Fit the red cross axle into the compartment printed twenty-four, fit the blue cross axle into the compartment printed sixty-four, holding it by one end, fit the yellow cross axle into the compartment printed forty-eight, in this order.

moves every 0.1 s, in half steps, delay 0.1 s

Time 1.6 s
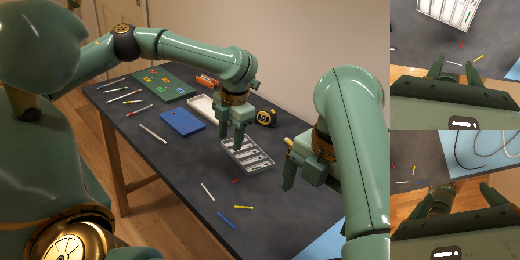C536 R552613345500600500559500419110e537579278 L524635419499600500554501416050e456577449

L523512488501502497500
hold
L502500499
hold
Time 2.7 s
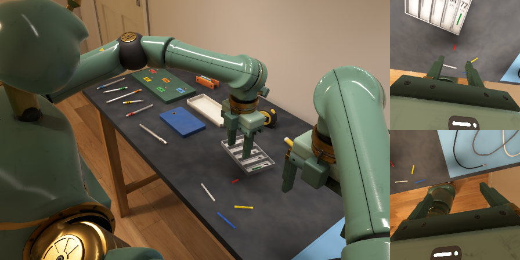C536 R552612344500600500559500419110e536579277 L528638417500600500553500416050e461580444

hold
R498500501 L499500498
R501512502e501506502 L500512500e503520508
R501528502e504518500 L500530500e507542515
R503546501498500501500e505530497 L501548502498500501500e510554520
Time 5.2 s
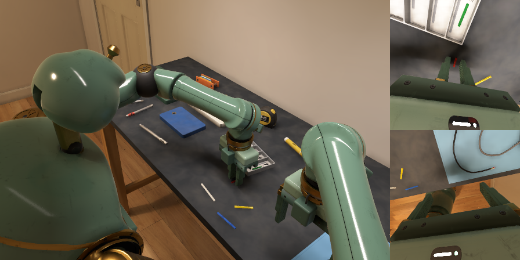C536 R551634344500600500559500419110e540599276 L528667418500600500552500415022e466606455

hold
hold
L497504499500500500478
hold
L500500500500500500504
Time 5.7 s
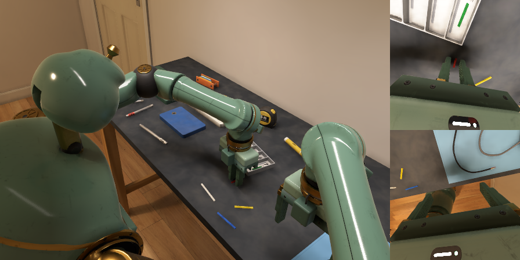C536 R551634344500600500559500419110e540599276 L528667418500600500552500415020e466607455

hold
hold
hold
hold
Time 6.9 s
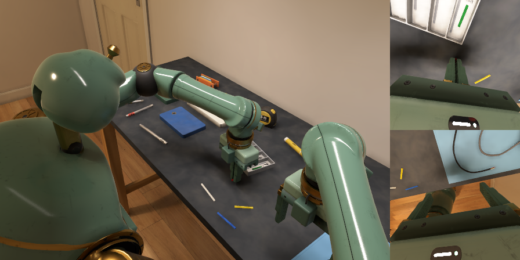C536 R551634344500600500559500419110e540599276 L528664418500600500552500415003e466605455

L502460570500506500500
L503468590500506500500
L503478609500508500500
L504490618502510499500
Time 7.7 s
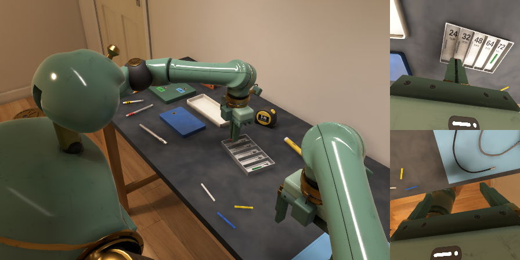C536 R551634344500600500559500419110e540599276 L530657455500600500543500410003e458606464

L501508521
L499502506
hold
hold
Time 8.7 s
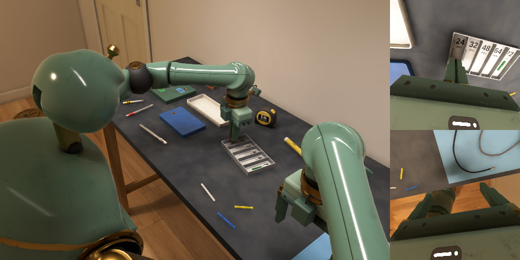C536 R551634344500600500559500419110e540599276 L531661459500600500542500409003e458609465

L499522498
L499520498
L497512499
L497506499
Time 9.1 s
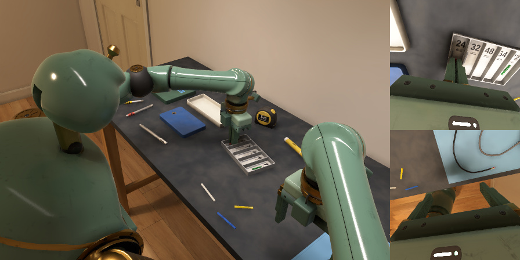C536 R551634344500600500559500419110e540599276 L531666459500600500542500409003e458612465

hold
L500500500500500500510
L500498500500500500505
hold
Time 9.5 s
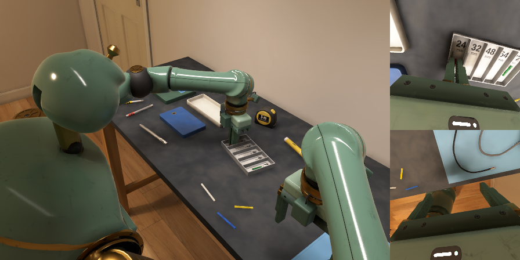C536 R551634344500600500559500419110e540599276 L531666459500600500542500409010e458613466

hold
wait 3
L500492500
L500482500
L499472498
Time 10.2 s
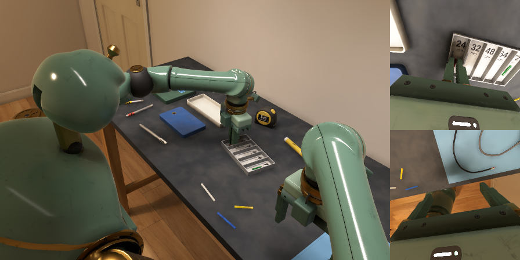C536 R551634344500600500559500419110e540599276 L531665459500600500542500409007e458612465

L497466495500502500523
L495468482500510500500
L491472463500520500500
L486476438500532500500
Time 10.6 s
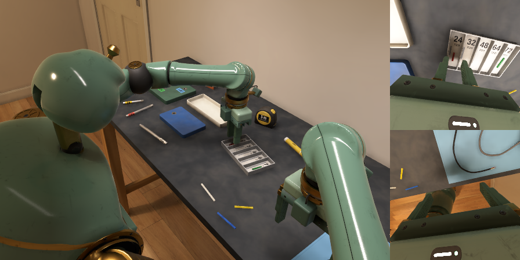C536 R551634344500600500559500419110e540599276 L530659457501600500538500407030e458609465

L482478419498542501500
L478482402498550501500
L477488394500554500500
L477492389500558500500
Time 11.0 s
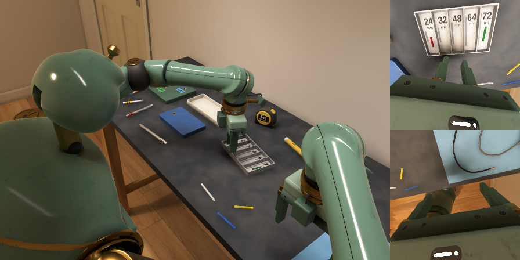C536 R551634344500600500559500419110e540599276 L526655439500600500507500400030e458606465

L476496387498558501500
L476500387498558501500
L476504387500558500500
L474506389500558500500
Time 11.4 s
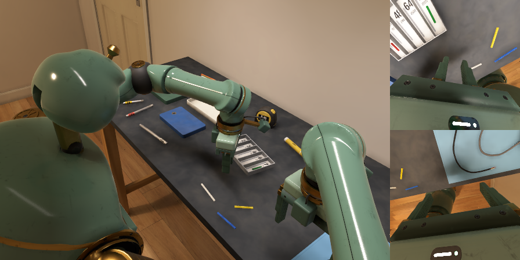C536 R551634344500600500559500419110e540599276 L521655416500600500466500406030e462606460

L475508390498558501500
L478510402498552501500
L482512416500542500500
L487512442500530500500
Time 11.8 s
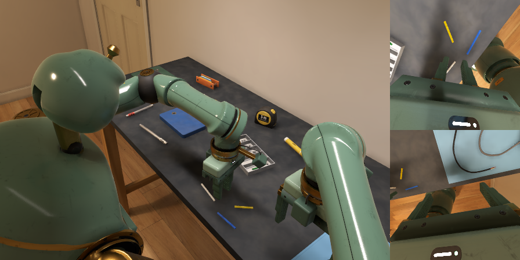C536 R551634344500600500559500419110e540599276 L517657395500600500432500427030e469609451

L490512462498520501500
L494508480497510499500
L497502492
hold
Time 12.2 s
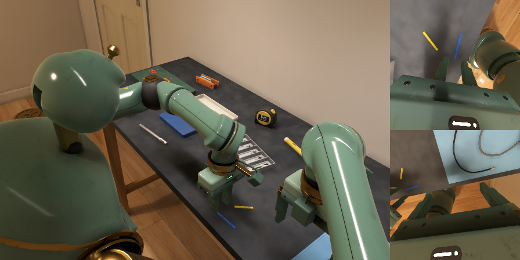C536 R551634344500600500559500419110e540599276 L515659388500600500423500436030e472611446

L498498501500500500500
L500500500500500500492
L500504500
L498508501
L497510499
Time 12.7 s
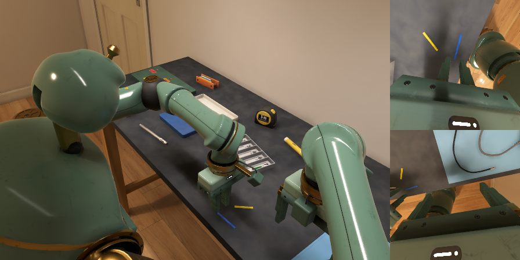C536 R551634344500600500559500419110e540599276 L515660388500600500423500436022e472611446

L497510499
L497510499
L498508501500502500500
L498508501
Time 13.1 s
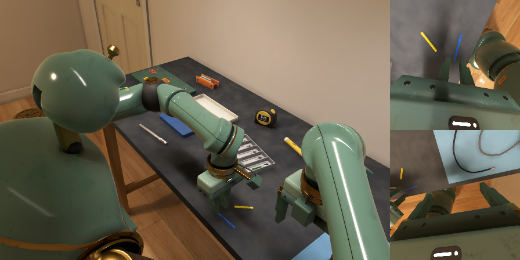C536 R551634344500600500559500419110e540599276 L515662388500600500423500436022e472613447

L500510500e502514499
L499510498e502514499
L499510498e502510499
L497510499e502508499
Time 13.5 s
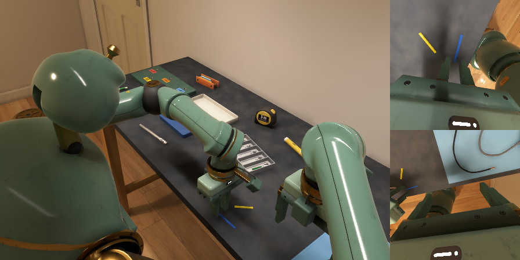C536 R551634344500600500559500419110e540599276 L515664388500600500423500436022e472615447

L497508499e500508500
L498506501
L500504500
L499504498
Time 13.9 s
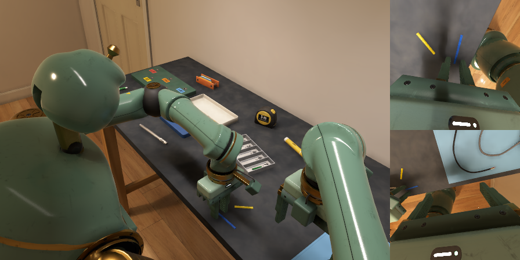C536 R551634344500600500559500419110e540599276 L515666388500600500423500436022e472617447

L499504498
L497504499
L498504501
L500498500
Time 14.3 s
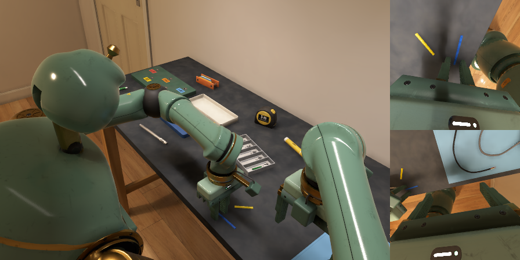C536 R551634344500600500559500419110e540599276 L515667388500600500423500437022e472618447

hold
hold
L497500499
hold
hold
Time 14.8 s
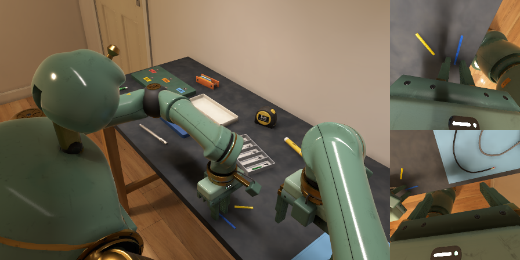C536 R551634344500600500559500419110e540599276 L515667388500600500423500437022e472618447

L500498500500500500478
hold
hold
hold
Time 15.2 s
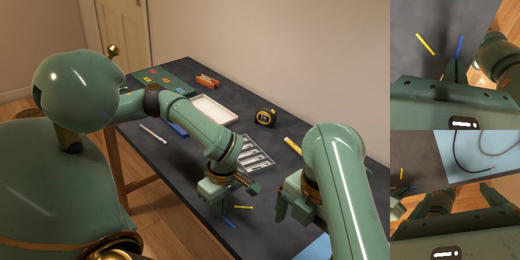C536 R551634344500600500559500419110e540599276 L515667388500600499423500436003e472618447

L497498499
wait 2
L500498500
L500490500
L501480502500498500500
L506468513500488500500
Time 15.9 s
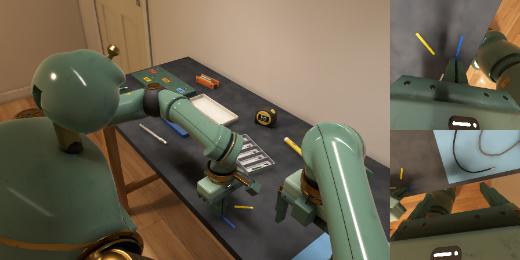C536 R551634344500600500559500419110e540599276 L515666388500600499423500436003e472617447

L512462530500476500500
L522462550501462502500
L530468566501450502500
L537476576502440499500
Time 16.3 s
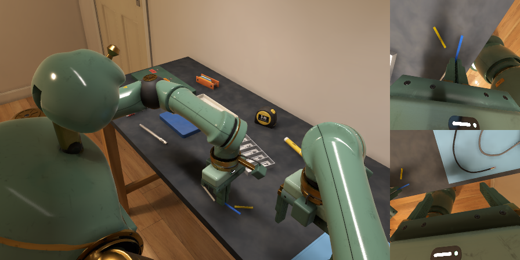C536 R551634344500600500559500419110e540599276 L517660392500600500431500428003e470610449

L540484586502432499500
L541490590502430499500
L541496590502430499500
L540502588502432499500
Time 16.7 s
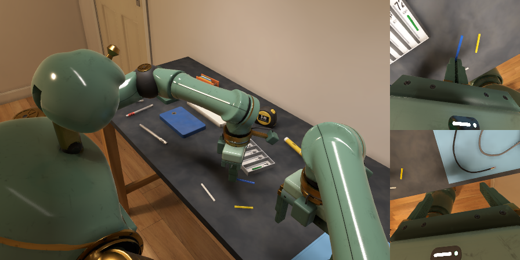C536 R551634344500600500559500419110e540599276 L526656411499600500475500403003e467605453

L540504588502432499500
L536506579502438499500
L529510564502448499500
L522512545502464499500
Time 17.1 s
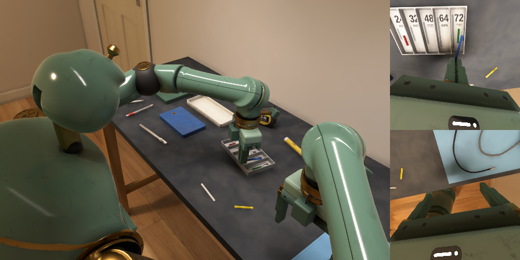C536 R551634344500600500559500419110e540599276 L534656427499600500518500402003e467604453

L514512529502476499500
L507506515502488499500
hold
hold
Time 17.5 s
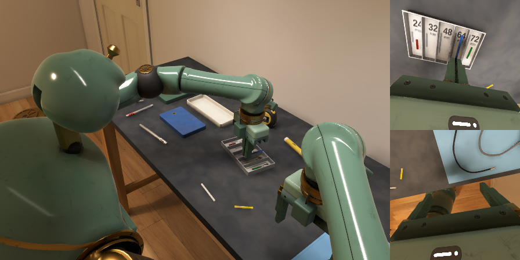C536 R551634344500600500559500419110e540599276 L538659436500600501542501409003e468606452

hold
hold
L499506498
L499512498
L499520498
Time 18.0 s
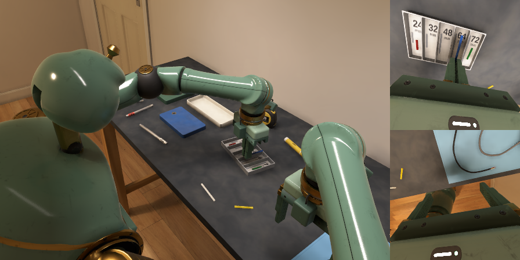C536 R551634344500600500559500419110e540599276 L538659436500600501542501409003e468606452

L497524499499500498500
L498524501
L498518501
L499512498
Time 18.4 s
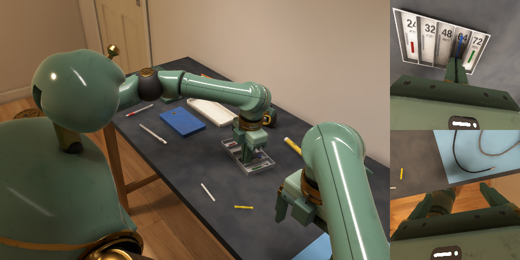C536 R551634344500600500559500419110e540599276 L538664436500600500542500409003e467609453

L499506498
hold
L500500500500500500510
L500500500500500500505
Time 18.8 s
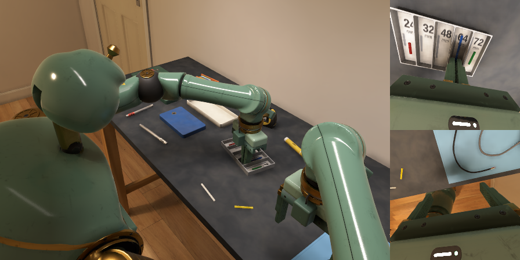C536 R551634344500600500559500419110e540599276 L538666436500600500542500409003e467610454

hold
L497498499
hold
hold
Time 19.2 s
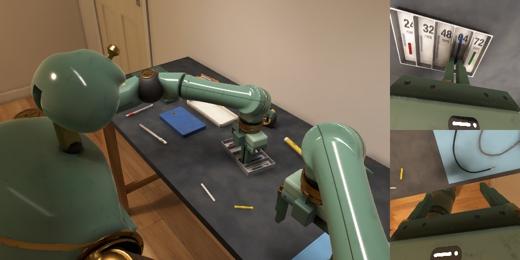C536 R551634344500600500559500419110e540599276 L538666436500600500542500409007e468610454

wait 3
L500490500
L500482500
L499472498
L497468495500502500523
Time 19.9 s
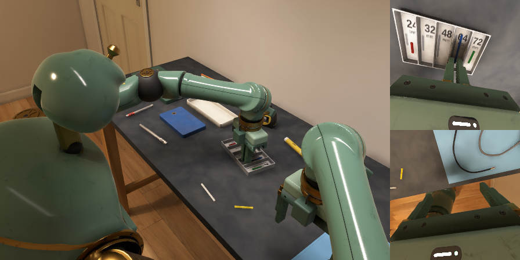C536 R551634344500600500559500419110e540599276 L538664436500600500542500409007e467609453

L496466479500508500500
L494468457500514500500
L490474428500524500500
L485478405498532501500
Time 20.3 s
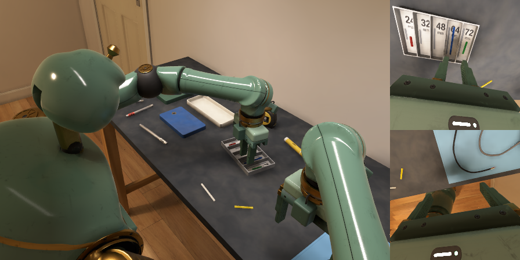C536 R551634344500600500559500419110e540599276 L537657430500600500536500407030e468605452

L482486386500538500500
L481494377500542500500
L482504386500540500500
L485512405498532501500
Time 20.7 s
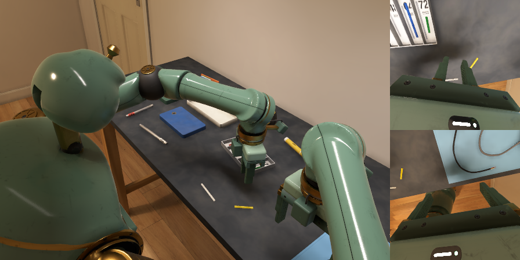C536 R551634344500600500559500419110e540599276 L534655407500600501508500400030e471603446

L489518431498524501500
L493518455498516501500
L495512477
hold
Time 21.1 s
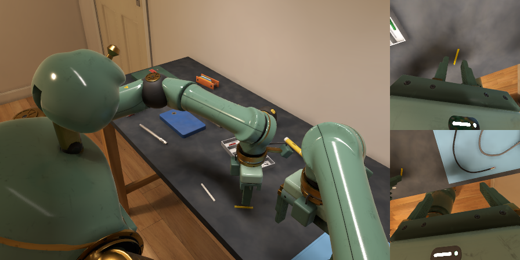C536 R551634344500600500559500419110e540599276 L532659394499600500492500400030e474605439

hold
hold
L500510500500502500492
L497524499
L497532499502502499500
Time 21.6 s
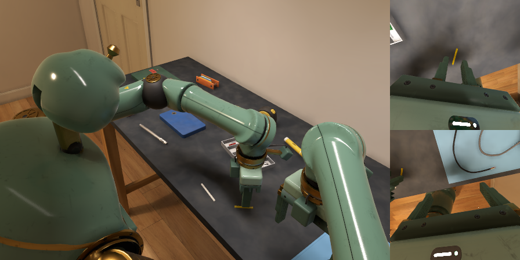C536 R551634344500600500559500419110e540599276 L532660393499600500492500400023e475606438

L498530501
L500520500
L498512501
hold
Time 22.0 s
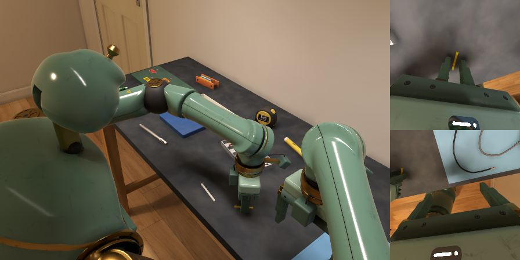C536 R551634344500600500559500419110e540599276 L531666394500600500491500400022e475610439

hold
L499498498
L499498498500500500478
hold
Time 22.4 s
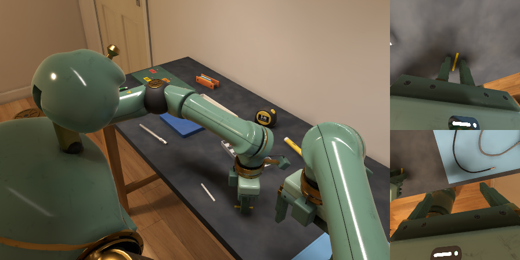C536 R551634344500600500559500419110e540599276 L531667394500600500491500400022e475610439

hold
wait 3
L500490500
L499480503
L500468519500494500500
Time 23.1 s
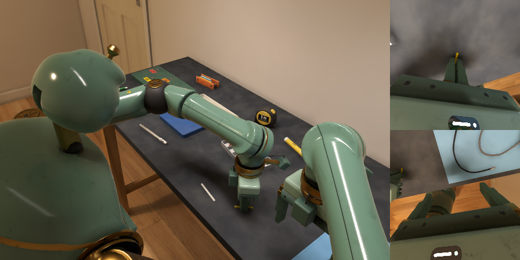C536 R551634344500600500559500419110e540599276 L531666394500600500491500400003e475610439

L504462540500488500500
L509462566498482501500
L510468586500476500500
L511476602500470500500
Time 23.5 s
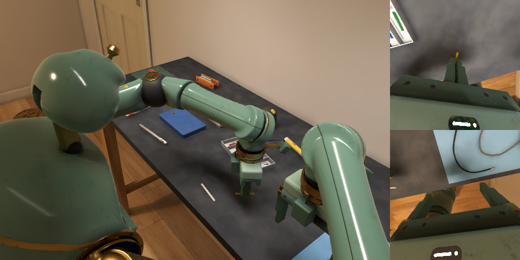C536 R551634344500600500559500419110e540599276 L533659401500600500499500400003e473606443

L513484613500466500500
L514492619500466500500
L512502616502466499500
L511508602502470499500
